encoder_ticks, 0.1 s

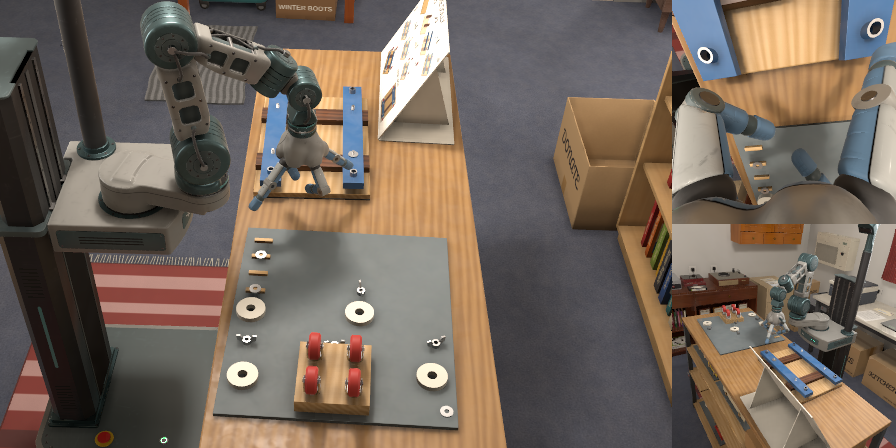R joints 15 -30 -15 143 1 52 68, 427 11 88, 0 -1 -100, 60 -80 1, 33, tips 0 -26 128, 124 0 138, 0 26 127, -124 0 138. Torso joints 588. Base. Camera 496 -1463 1308, 0 75 -67, 100 2 2
2214,1708,1872,3680,2056,2640,2816,33,0,-26,128,124,0,138,0,26,127,-124,0,138,588,0,0,2048

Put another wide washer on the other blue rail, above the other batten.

2359,1595,1825,3723,2058,2648,2857,33,0,-26,127,124,0,138,0,26,127,-124,0,138,589,0,0,2048
